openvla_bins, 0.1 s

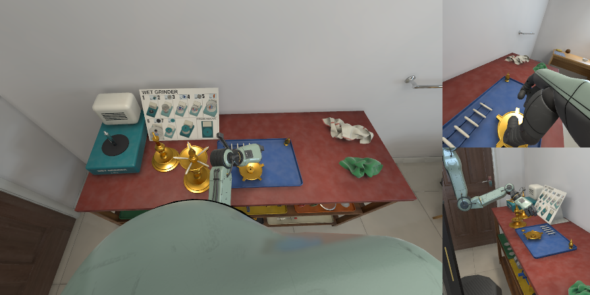R 124 29 907, 2 15 99, 98 -21 1, 28, tips 22 24 129, 22 88 131, 8 53 89, -13 48 80. Base. Head -23 57. Camera 939, 0 -55 -84

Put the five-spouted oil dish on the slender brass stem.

133 139 140 126 124 132 61 128 128 128 128 128 128 128 128 128 128 128 128 128 128 128 128 128
